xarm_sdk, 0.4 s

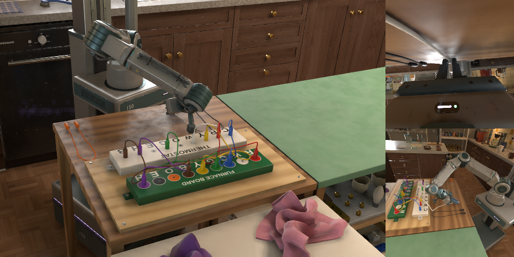R 427 -90 15, -77 29 -57, -36 -93 0, 11. Base. Camera 1477 -1138 770, -59 65 -49, 72 69 5
arm.set_servo_cartesian([427.2, -89.7, 15.1, -179.9, 55.4, -20.8])
arm.set_gripper_position(85)
base.move(0.0, 0.0, 0.0)

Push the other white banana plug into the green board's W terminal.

arm.set_servo_cartesian([429.5, -90.1, 38.3, -179.5, 54.2, -20.2])
arm.set_gripper_position(0)
